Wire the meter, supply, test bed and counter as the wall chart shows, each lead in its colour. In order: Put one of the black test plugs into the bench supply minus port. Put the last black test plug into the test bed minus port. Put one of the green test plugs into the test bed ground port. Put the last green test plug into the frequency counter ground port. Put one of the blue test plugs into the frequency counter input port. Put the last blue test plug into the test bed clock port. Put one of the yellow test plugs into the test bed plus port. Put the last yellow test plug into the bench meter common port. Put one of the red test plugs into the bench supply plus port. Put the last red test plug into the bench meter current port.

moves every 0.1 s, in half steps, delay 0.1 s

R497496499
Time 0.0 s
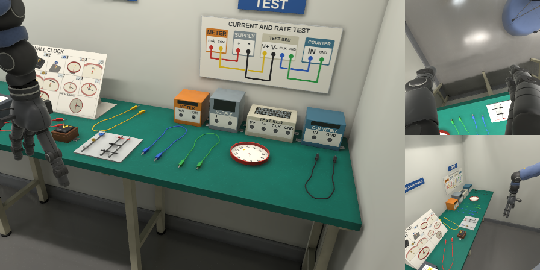C529 R404613418500600500421500561152t500408677i515590678m485590678e367474330

hold
hold
R496498501
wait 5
R502498499t500501500i500499500m500499500
R522506502500502500500t500509500i500491500m500491500
R546516504500504500500t500512500i500488500m500488500
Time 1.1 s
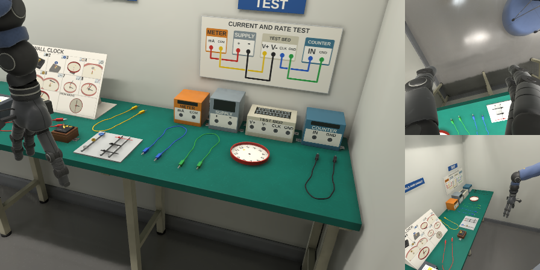C529 R406614418500600500421500562152t500411677i515587679m485587679e368475330

R571526505500504500500t500511500i500489500m500489500
R586532506499506498500t500509499i500490499m500490499
R588534507499506498500t500507500i500489500m500489500
R585530508499506498500t500506500i500489500m500489500e535568519
R573526506501504497500t500506500i500489500m500489500e530564516
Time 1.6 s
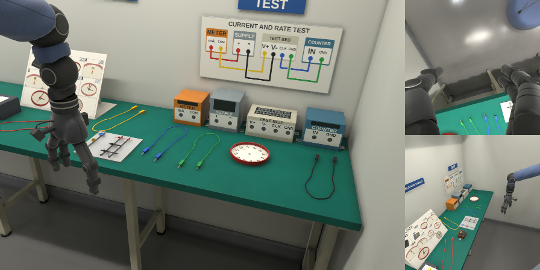C529 R426621420499600500424500565122t500425677i515571678m485571678e376485335

R562522504501504497500t500507500i500489500m500489500e525524531
R537510503t500507500i500489500m500489500e517494532
Rt500508500i500489500m500489500
R498494501t500508500i500489500m500489500
Rt500509499i500488496m500488496
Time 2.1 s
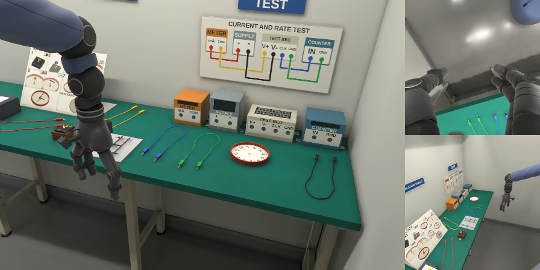C529 R437626421500600500426500567096t500436677i515554678m485554678e380490341

Rt500509499i500488491m500488491
Rt500509500i500488486m500488486
R496496500t500509500i500488485m500488485
R494494500t500512493i500489490m500489490
Rt500512489i500490495m500490495
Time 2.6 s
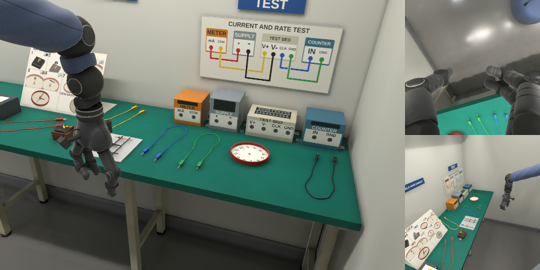C529 R437625421500600500426500567059t500451675i515533661m485533661e380490340

Rt500512485
Rt500512488i500495500m500495500
Rt500509492i500496500m500496500
Rt500507497i500497500m500497500
Rt500505499
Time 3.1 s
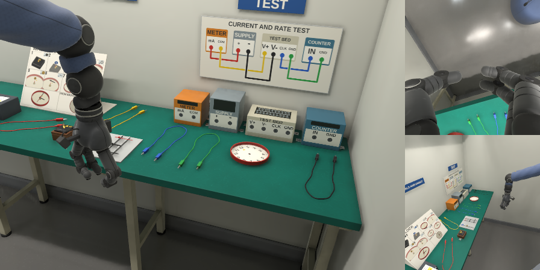C529 R437625421500600500426500567034t500468659i515525660m485525660e380490340

Rt500505500
hold
R497496497500502500500t500505499i500498499m500498499
R499494496t500501500i500499500m500499500
R498494494t500503499i500496499m500496499
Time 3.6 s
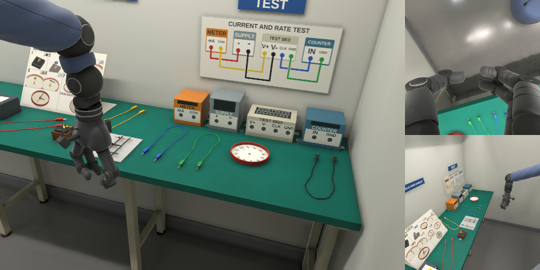C529 R437625420500600500426500567025t500475658i515523660m485523660e380490340

R500496494t500500501i500501501m500501501
R499496492
R501496491500502500500
R500496489i500501500m500501500
R500496489500502500500
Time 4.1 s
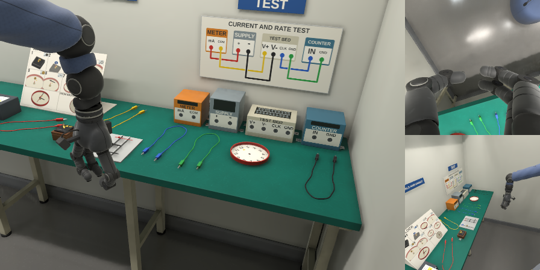C529 R437625419500600500427500568026t500475659i515523660m485523660e380490339

R500494489
R499494487500502500500
R501496485
R501496485502502499500
R501496485500504500500
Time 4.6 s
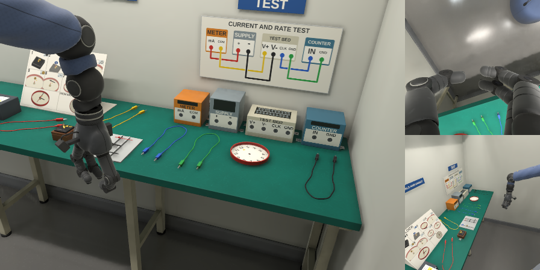C529 R438625415500600501428499569026t500475659i515524660m485524660e378491336

R501496485500504500500
R500498483
R500498483502502499500
R500498483502504499500
R499498481e498518490
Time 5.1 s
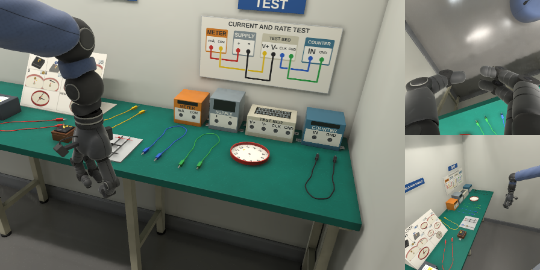C529 R439625411500600502430498571026t500475659i515524660m485524660e376492332

R499498481501502502500e498520488
R499500481501504502500e498520488
R499500481e498518488
R499500481500504500500e498518488
R499500481e498520488
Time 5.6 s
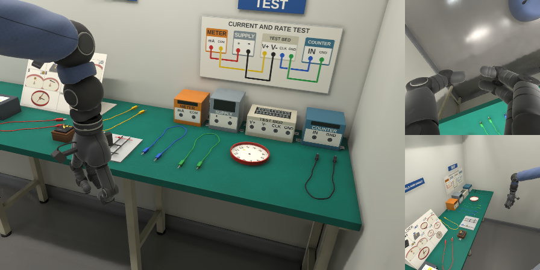C529 R440626406499600503432497573026t500475659i515524660m485524660e375494330

R500502483503502501500e497524486
R498504484503502501500e496524484
R498506484501504502500e500528489
R496504484501504502500e500528489
R496504484503504501500e497526486
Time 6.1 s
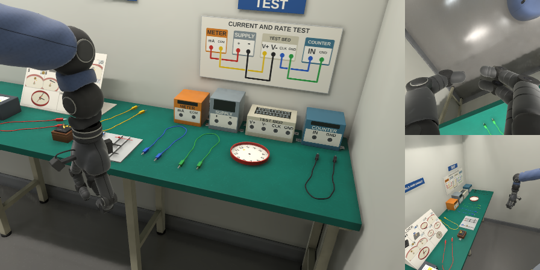C529 R440628402497600504434495575026t500475659i515524660m485524660e373498325

R496506484503502501500e498526488
R494508485501502502500e498528488
R495508487501502504500e501534491
R496508489503502503500e501536491
R496508491503502501500e498532488
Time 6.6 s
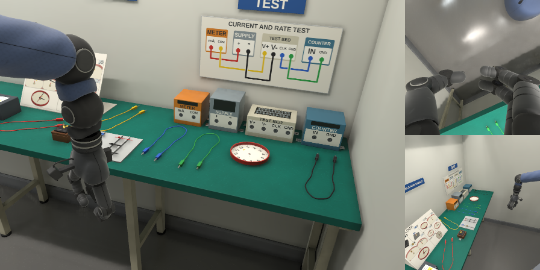C529 R440631398495600507436492576026t500475659i515524660m485524660e372503321

R495510491503502501500e498530490
R493510494501502504500e502530495
R494510496501502504500e502532495
R494512496501502504500e502534495
R494512496e503532497
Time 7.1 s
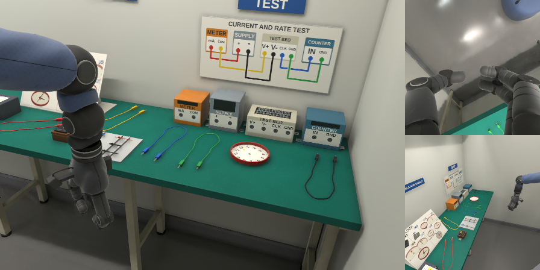C529 R439634397492599509438488577026t500475659i515524660m485524660e371509319

R493512498503500501500e504534499
R492512501503500503500e504536499
R493512503503500503500e505536502
R493512503503500503500e506534504
R493512505e506532504
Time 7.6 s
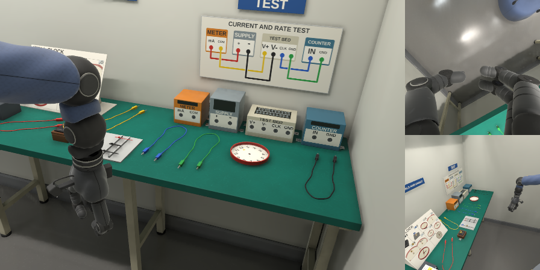C529 R438639397490599511438485577026t500475659i515524660m485524660e371515318

R494510507503500503500e507528508
R495512508e507530508
R495512508501500504500e508530505
R494508511501498504500e510530509
R494508513e511526511
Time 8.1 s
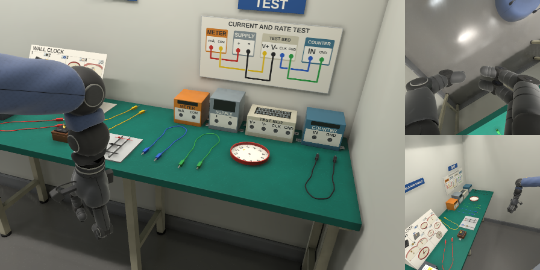C529 R437642399487598513438481577026t500475659i515524660m485524660e372520318

R495510515503498501500e509526514
R497508514503498501500e511524511
R495506515503498503500e509522514
R496506517e513524517
R496506517501498502500
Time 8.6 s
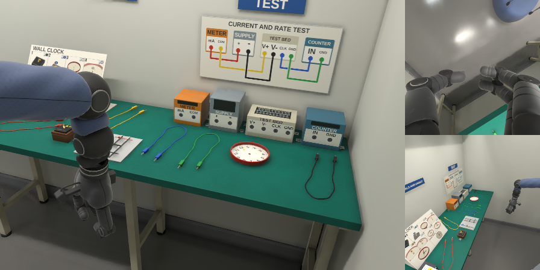C529 R437645403484598515437478575026t500475659i515524660m485524660e373524320

R498504518501496502500
R498504518501496502500
R499502520503496501500
R499502520
R500500517500498500500
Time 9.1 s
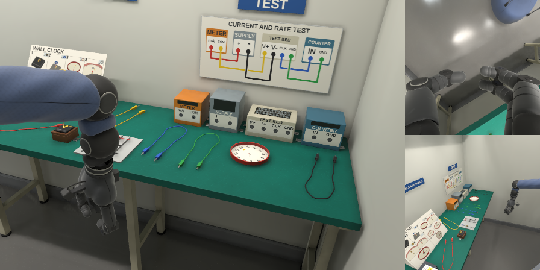C529 R437647408482597516436476573026t500475659i515524660m485524660e376529324

R502500516500498500500
R505500518500498500500
R506500517499498498500e514514520
R508498516
R510496515499498496500e513510518
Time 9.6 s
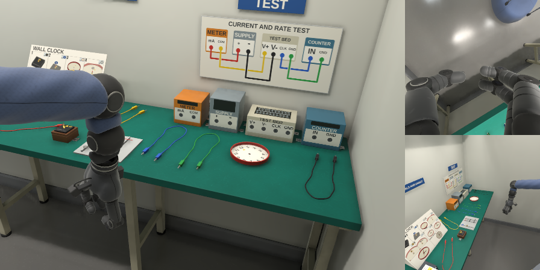C529 R439648412482597515434477572026t500475659i515524660m485524660e378531327

R508498516
R513494517499500496500e513508518
R513496512499500496500
R516492513498500494500
R513494512496500495500e514500520
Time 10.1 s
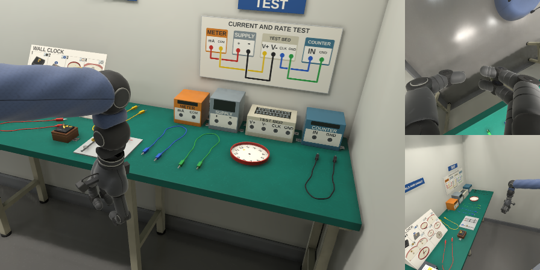C529 R443648416485598514433479571026t500475659i515524660m485524660e380533331

R513494512496498495500e515488522
R518490513498498494500e515488522
R520490512496500495500e516486526
R522486513495500493500
R524482512495500493500
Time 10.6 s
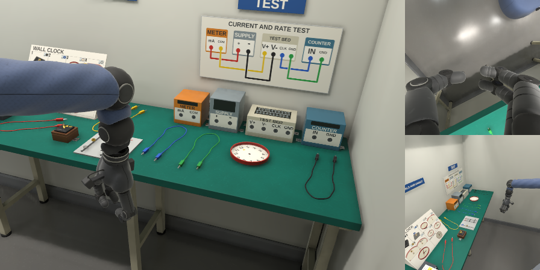C529 R447647419488599512432483572026t500475659i515524660m485524660e383531335

R521484511497500493500
R516488507498500494500e511492517
R513488506498500494500e511490517
R514486508496500495500e510492520
R513488506496500495500e509494518
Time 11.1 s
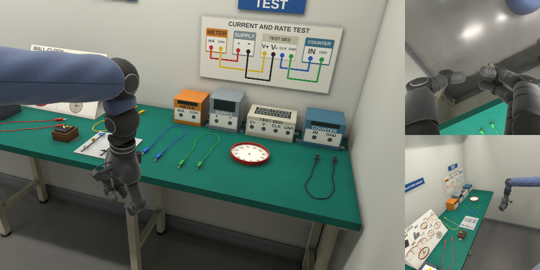C529 R452644421492599509431488572026t500475659i515524660m485524660e384529338

R515486505498500494500
R512486504499500496500
R512486504499500496500
R512486504496500495500e511492517
R512486504496500495500e509488518
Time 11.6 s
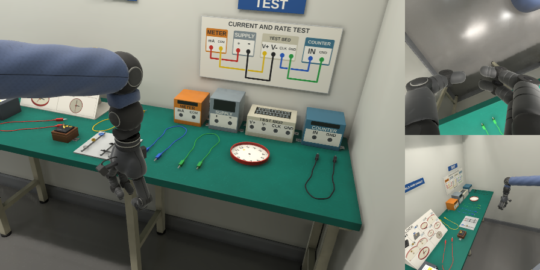C529 R456642422496600507431493572026t500475659i515524660m485524660e386527341

R510486505e509492518
R509486501499500496500e504494511
R508488499499500496500e504494511
R509488501499500496500e506492510
R509488501499500496500
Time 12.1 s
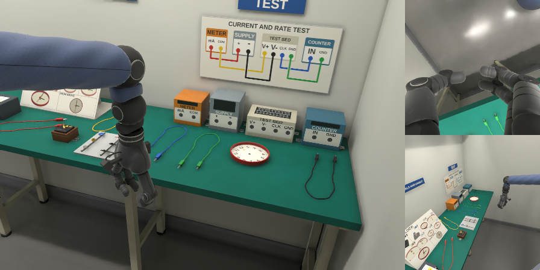C529 R460640422499600505431496572026t500475659i515524660m485524660e387525342

R507486502499500496500
R504488500
R504490500499500496500
R504490500
R504490500e506492515
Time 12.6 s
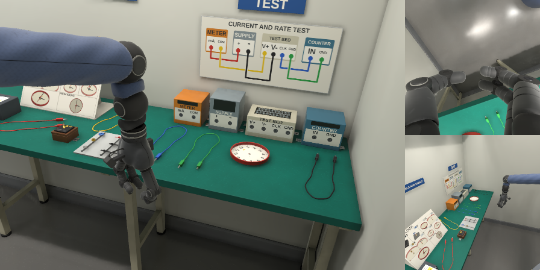C529 R462637422502600504431498572026t500475659i515524660m485524660e387524343

R503490501497500499500
R501492502
R500494500
hold
R499494498
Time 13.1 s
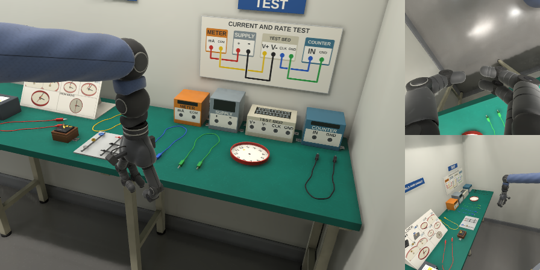C529 R464636423502600503431500572026t500475659i515524660m485524660e388523345

hold
hold
Re502500506
R497488499e502490506
R497472499e503478503
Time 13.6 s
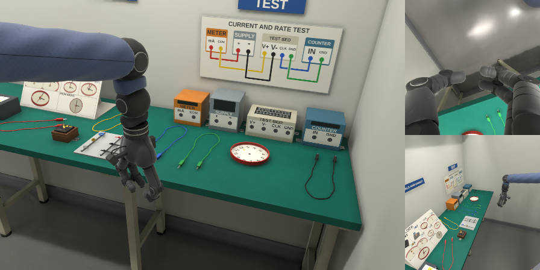C529 R464636423502600503431500572026t500475659i515524660m485524660e388522345

R496454501499500498500e504462505
R496448500e504452505
R496448501e505452507
R496452500e504454509
R496466501e505464509
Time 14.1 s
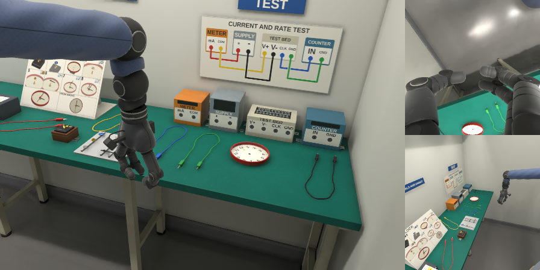C529 R464624423503600503431500572026t500475659i515524660m485524660e388511344

R498482501e504480511
hold
hold
hold
hold
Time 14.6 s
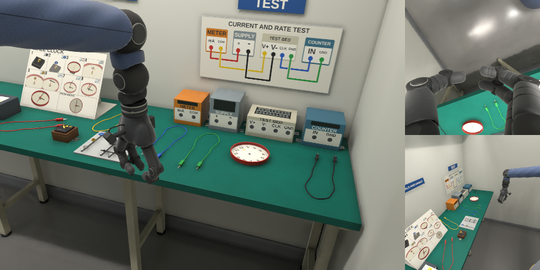C529 R464622423503600503431500572026t500475659i515524660m485524660e388508345

hold
B500499501
B501496501
B502494502
B503492503
B503489505
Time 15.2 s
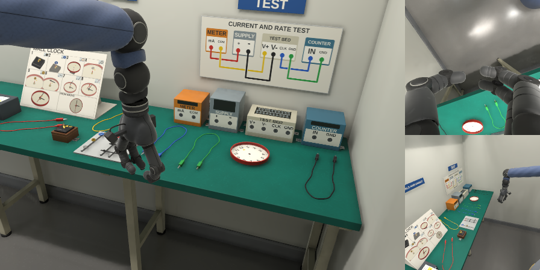C529 R465622423503600503430500572026t500475659i515524660m485524660e391508345

B504486505
B505484506
B505482507
B505480509
B506477509
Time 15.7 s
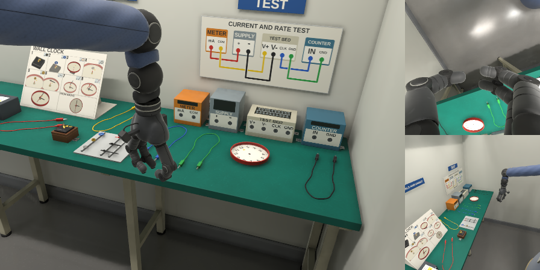C529 R472622425503600503429500571026t500475659i515524660m485524660e398508346

B508475509
B508473511
B508472512
B509470512
B510467512
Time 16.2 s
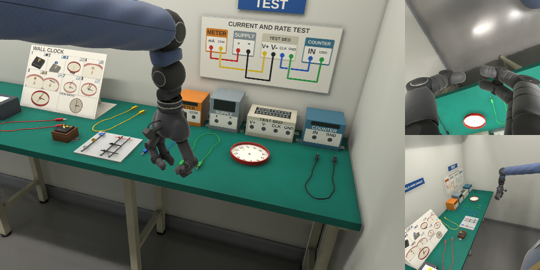C529 R486622431503600503426500568026t500475659i515524660m485524660e418508349

B510466513
B510465514
B511463515
B512461516
B512460516
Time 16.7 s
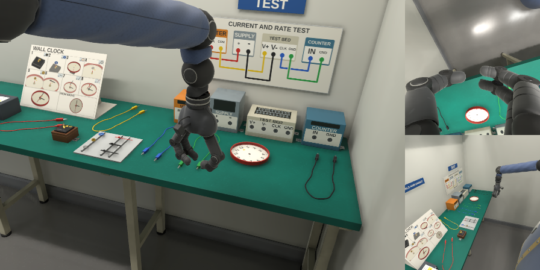C529 R504622438503600503423500564026t500475659i515524660m485524660e440508353

B512460516
B512459516
B513457517
B513457517
B513457517
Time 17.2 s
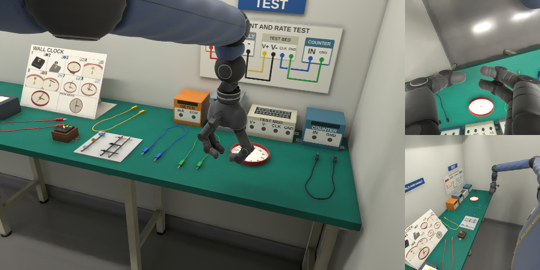C529 R522622448503600503420500559026t500475659i515524660m485524660e460508358

B513456517
B513456518
B513456518
B513456517
B514456517
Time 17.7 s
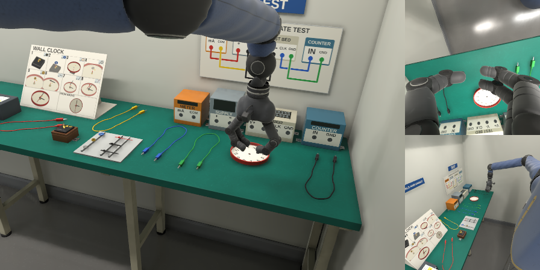C529 R544622461502600503416500554026t500475659i515524660m485524660e492508368

B513456518
B513457517
B513457517
B513457517
B512458517
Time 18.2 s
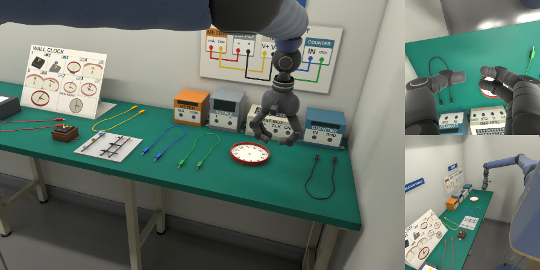C529 R564622474502600504412500548026t500475659i515524660m485524660e517508378

B512460516
B512460516
B512462515
B511463515
B510464514
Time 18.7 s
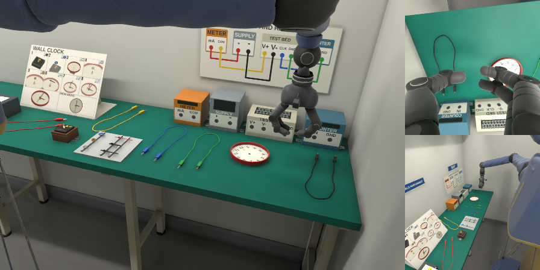C529 R581622487502600504410500543026t500475659i515524660m485524660e539508388

B510465514
B510468513
B509470512
B508472511
B508473511
